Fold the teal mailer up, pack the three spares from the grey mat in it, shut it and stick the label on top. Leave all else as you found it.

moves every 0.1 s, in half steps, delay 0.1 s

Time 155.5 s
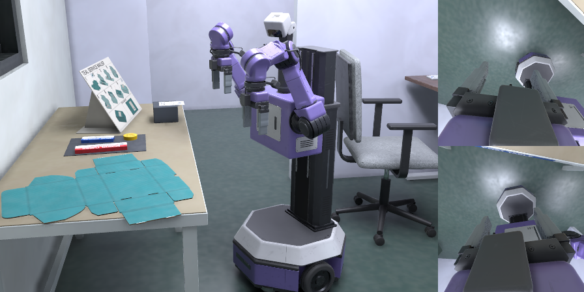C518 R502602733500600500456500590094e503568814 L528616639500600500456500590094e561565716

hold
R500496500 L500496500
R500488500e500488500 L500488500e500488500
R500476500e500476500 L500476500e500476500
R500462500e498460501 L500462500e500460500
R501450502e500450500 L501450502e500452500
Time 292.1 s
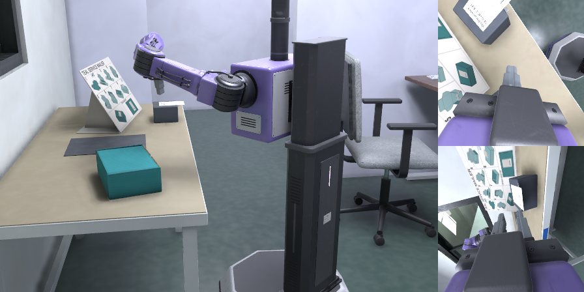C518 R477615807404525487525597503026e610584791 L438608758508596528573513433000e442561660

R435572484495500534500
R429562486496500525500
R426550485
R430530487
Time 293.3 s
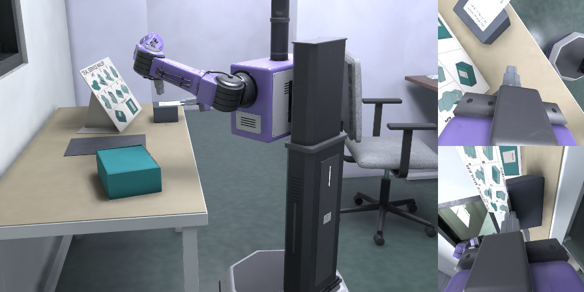C518 R454629802401507486507600501000e588609789 L438608758508596528573513433000e442561660

hold
hold
R503494500
R504482499
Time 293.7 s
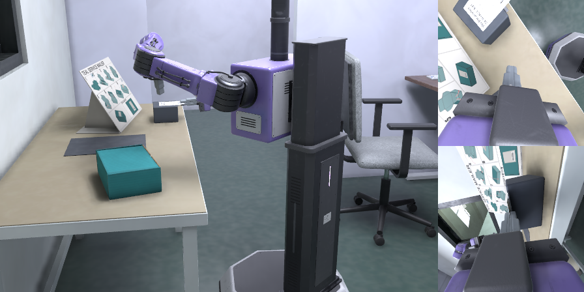C518 R454629802401507486506600501000e588609789 L438608758508596528573513433000e442561660

R508460501501500494500
R514442502502500489500
R526426505502500483500
R533424500504502482500
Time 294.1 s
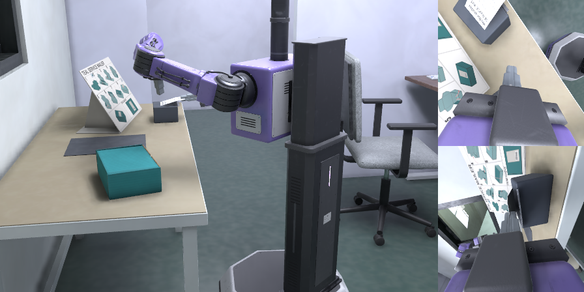C518 R455622803401510487510599501000e589603791 L437608758508596528573513433000e442561660

R528436474502518486500 L500500500
R514454439500536490500
R504470409499548496500
R500478400500554497500e478454504
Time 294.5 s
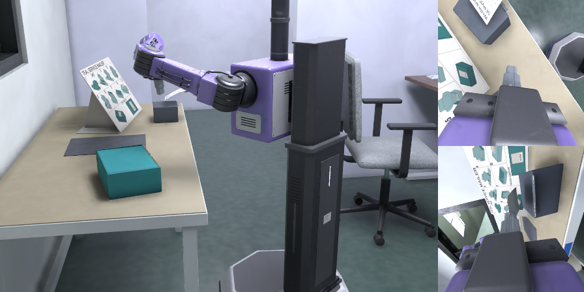C518 R459611795402518502518598499000e595586793 L438608758508596528573513433000e442561660

R502486399500556497500 L499500498
R502492399500558497500
R503498398500558500500
R502504396500558500500
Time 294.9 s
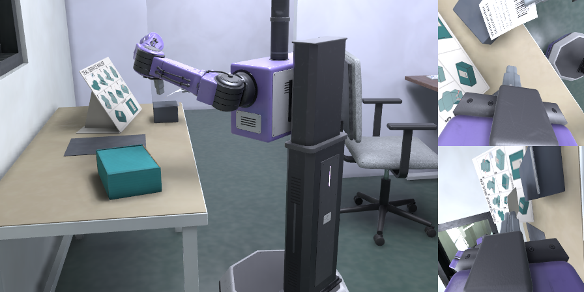C518 R459610780406519529518598494000e589581794 L438608758508596528573513433000e442561660

R500510397501558502500
R500516400501556502500
R501516412501548502500
R501512432501536502500
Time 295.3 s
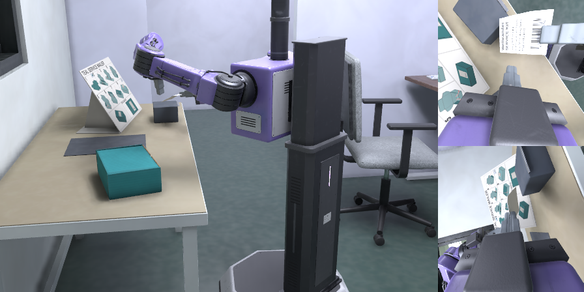C518 R459611762422518560514598489000e558577786 L437608758508596528573513433000e442561660

R502508459500522500500
hold
hold
R499502498500502500500
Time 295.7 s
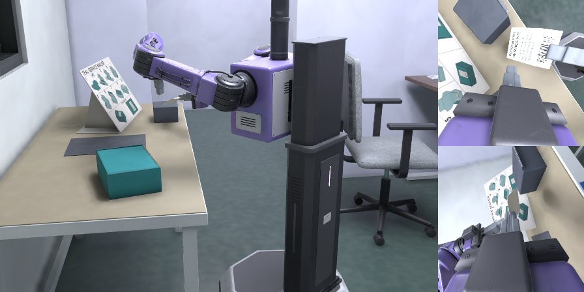C518 R459612757428517567513598488000e549575781 L438608758508596528573513433000e442561660

hold
hold
R500500500
B500500502
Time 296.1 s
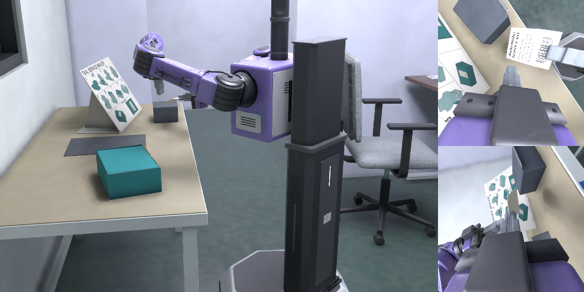C518 R459613757429517568513598488000e548575781 L437608758508596528573513433000e442561660

B500500507
B500500517
B500500527
R498500497 L498500497 B500500536
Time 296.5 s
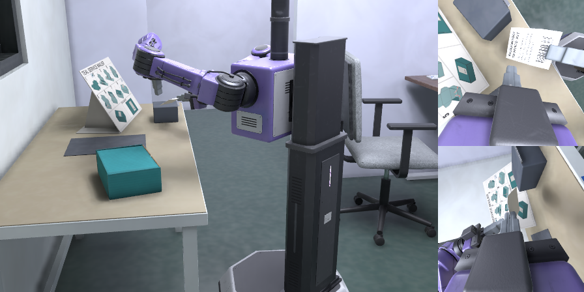C518 R456613754426517565513598489000e546575780 L435608755507596528575513436000e442561657

B500500544
B500500552
B500500560
L500500497 B500500566
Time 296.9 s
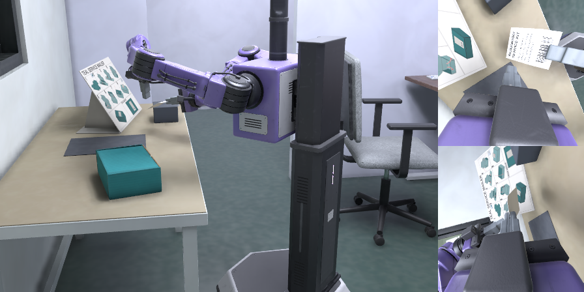C518 R445613739418517555514598490000e532575778 L424608737503596529583513446000e443561643

R500498497 B500500572
L500498497 B500500576
R500498497 L499498498 B500500580
B500500583
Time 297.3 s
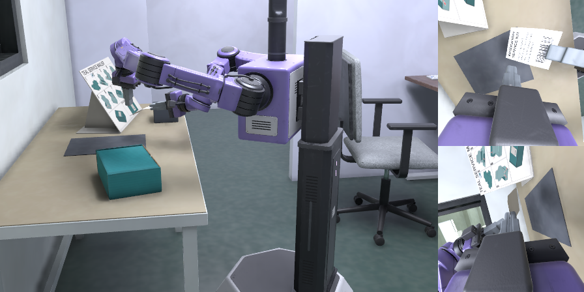C518 R430613709408517534516598494000e503575766 L410608702497596529594513467000e453561613

B500500585
R500500500500498500500 L502500499 B500500586
B500500586
R500500500 B500500585
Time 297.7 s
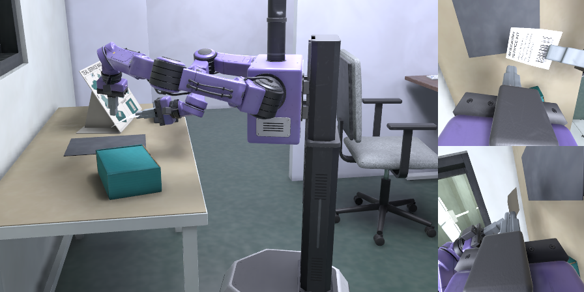C518 R423613680402517513517598498000e486575754 L406608669491596527598513488000e464561594

B500500582
B500500579
B500500575
B500500570
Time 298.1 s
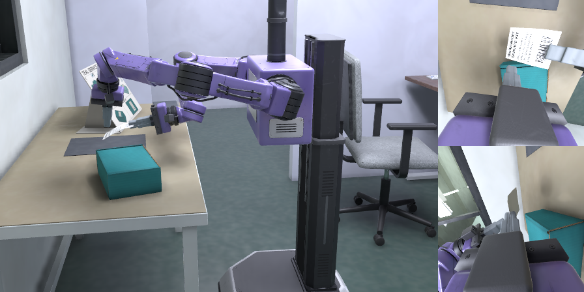C518 R424613644402517487517598503000e463575729 L410608628484596524598513514000e489561569

R501500502 B500500563
B500500556
L500500503 B500500549
R500500503 B500500541
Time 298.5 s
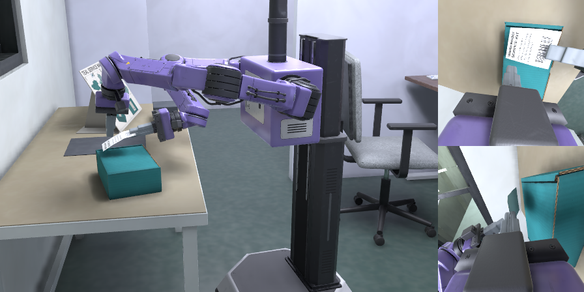C518 R429613622406517471517598505000e453575712 L418608604480596521594513530000e506561559

B500500532
B500500523
R500498503 L500500503 B500500514
R498498504500502500500 L498500504
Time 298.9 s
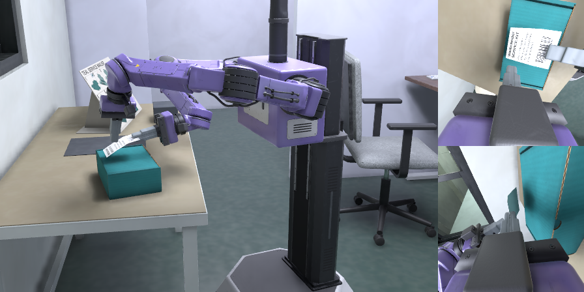C518 R433613613408517464516598507000e450575705 L422608594478596520592513537000e512561555

hold
R500500503
hold
hold
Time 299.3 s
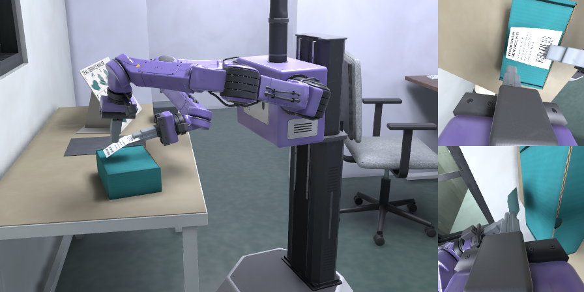C518 R433613613408517465516598506000e450575704 L422608594478596519592513537000e513561555

hold
R503514500 L495510516495500494500
R504528502 L487520532490500490500
R508542504 L482530546486500485500
R508544507 L479534548485500484500
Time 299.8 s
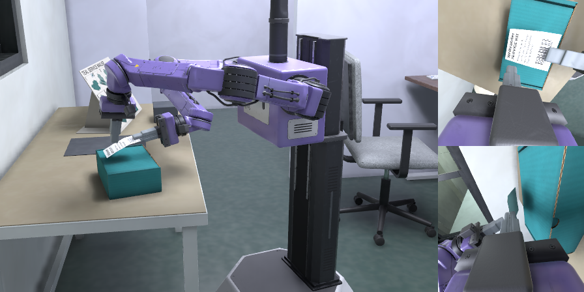C518 R433615613408517465516598506000e450576703 L421610597482597516592511537000e509561561

R512544506500498500500 L482538546485500484500
R514540505 L484542542485500484500
R514534505 L488548531485500484500
R511526504 L491552522485500484500
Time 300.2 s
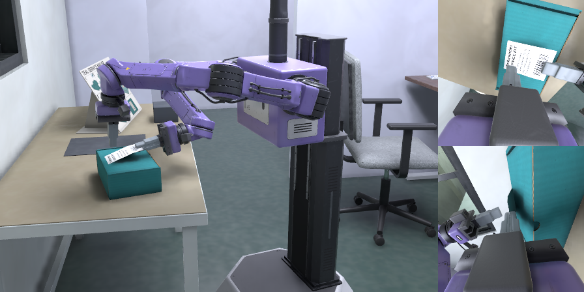C518 R435622613408517464516598507000e450578702 L419616604490599509593506536000e503562570

L495546514488500487500
L498538507490500490500
L500532503
L500530500
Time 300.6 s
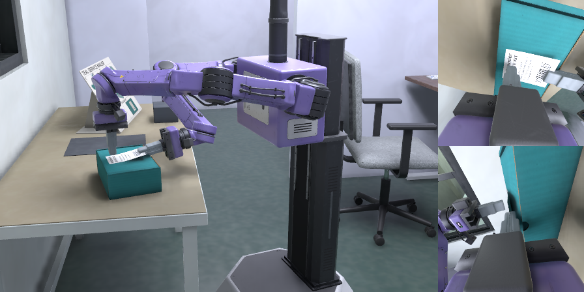C518 R436625614408517464516598506000e450580700 L417624607499600501593500536000e498567581

R500500500 L500528500
R500500500500500500510 L500522500
R500498500 L500514500
Le498512497
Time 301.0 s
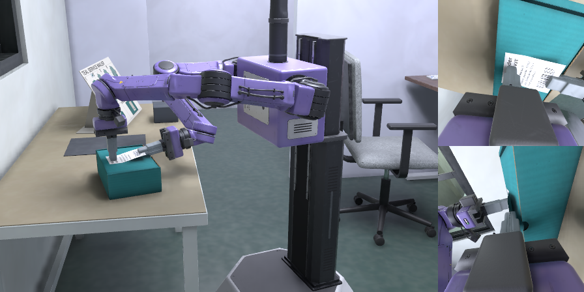C518 R436625614408517464516598507010e450580701 L417628607500600500593500536000e497568581

R500498500
R504498502
R528494511
R552490529e502478493 L502508499
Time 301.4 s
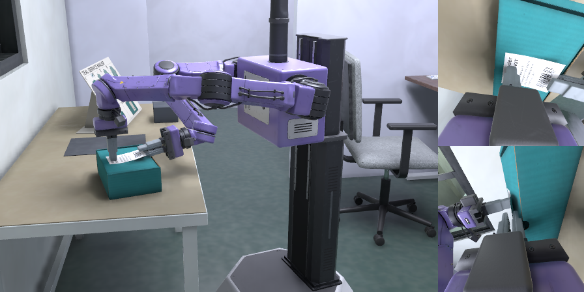C518 R437624614408517464516598506010e450579700 L417628607499600500593501536000e497569581

R538480564501500494500 L506492501
R499474596504500489500 L515478506
R454466615508502484500 L539476516
R426462615508502481540 L560484527
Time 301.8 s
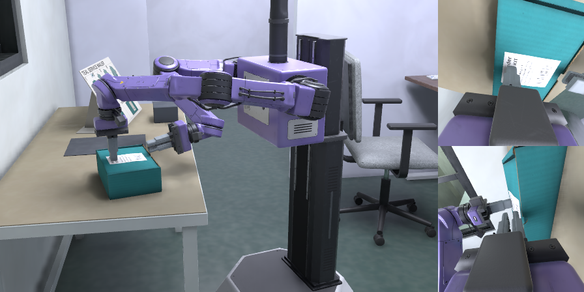C518 R441621625409521464520598508010e449574713 L419627607500600500593500536000e499567579

R409460606507502480500 L555504524
R399458596507500480500 L535518514
R394460592509500478500 L512526503
R391460592509500478500e560506640 L503524500
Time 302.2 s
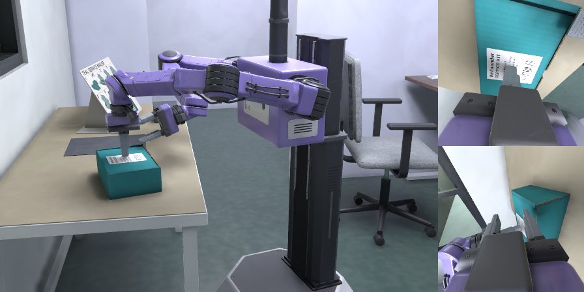C518 R426615643412533466531594512050e455574743 L427627610499600500593501536000e502563573

R391460592507500480500e562506616 L500516500
R395460586506500481500e557508592 L503506500
R410466573505500486500 L504492502e500500497
R431474554 L514476505e504492492
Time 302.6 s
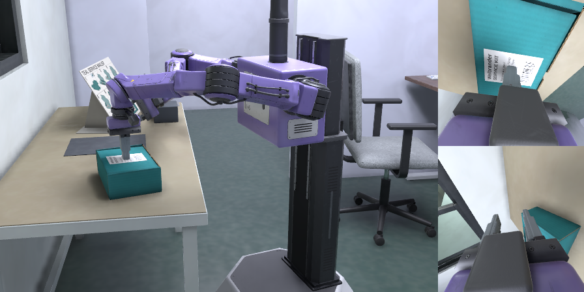C518 R411609656416544467541590516050e463575757 L427628610499600500593501536000e501564573

R460484533 L536474515
L560482523
L556504521
L534520512
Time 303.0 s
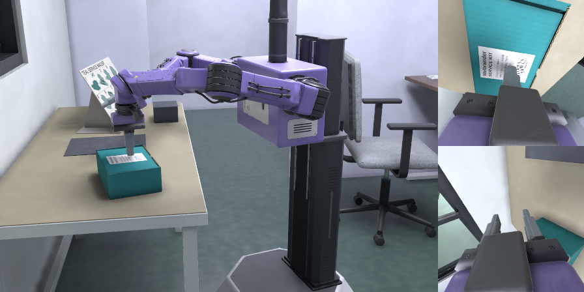C518 R402605664418547468544588517050e467576763 L433625613499600500593501536000e505560568

L511526504
R500502500 L501526502
L500516500
hold
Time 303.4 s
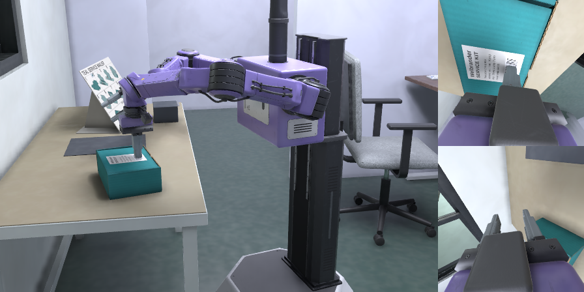C518 R402605664418547468544588517050e467575763 L435629614500600500593500536000e505561568

hold
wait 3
R498500497
hold
hold
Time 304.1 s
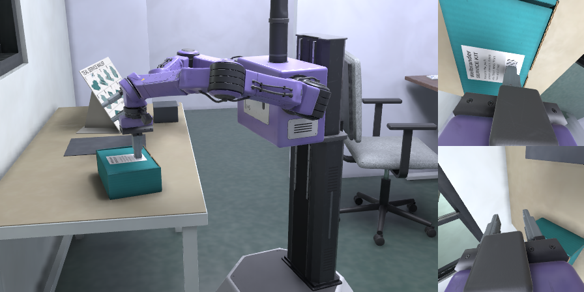C518 R402605664418547468544588517050e467575763 L435629614499600500593501536000e505561568

hold
L504464492508494501500e514490482
L509420478515488504540e534474462
R500500500 L516390448523484508540e558466434
L527392420523482508540e574470419
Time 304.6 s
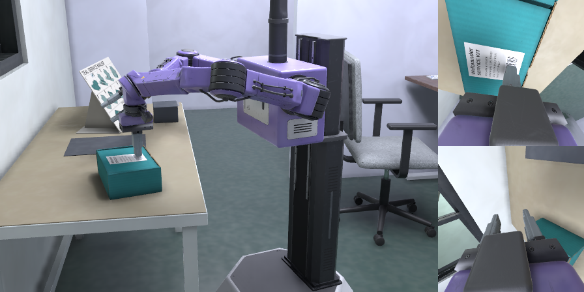C518 R401606663418547468544588517050e467576762 L436624613499600503592500539000e507559565

L535408396526482508532e584486409
L538422387525484506500
L533440400521486504500
L526456421517490502500
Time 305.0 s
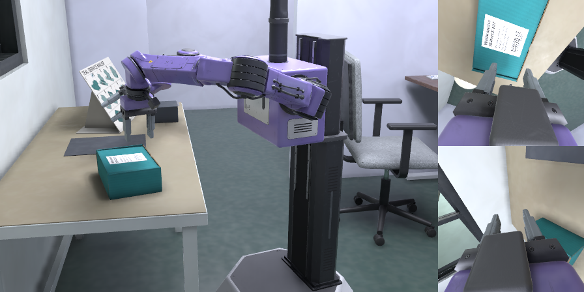C518 R402606663418547468544588517050e467575763 L440608598493598517588498548060e520556551

L516474455
hold
hold
hold
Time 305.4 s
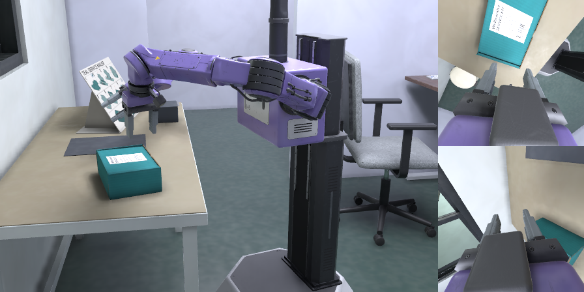C518 R402606663418547468544588517050e467575763 L444602588491597524586496551060e527556545

hold
hold
hold
hold
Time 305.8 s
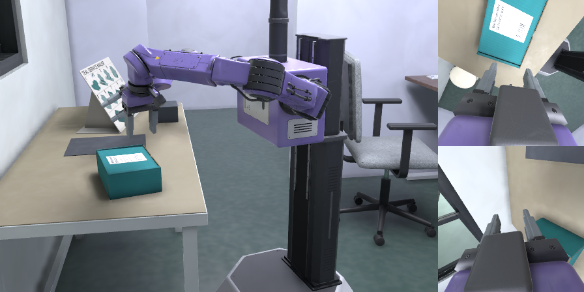C518 R402606663418547468544588517050e467575763 L444602588491597524586495551060e527555545

hold
hold
hold
hold
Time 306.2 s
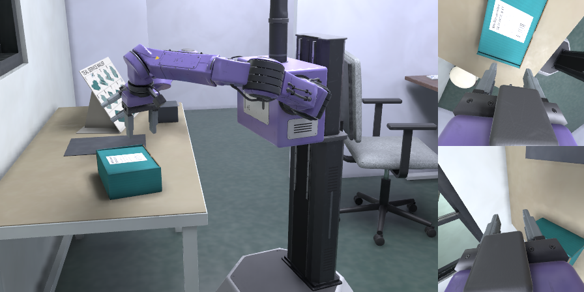C518 R402606663418547468544588517050e467575763 L444602588491597524586495551060e527555545

done
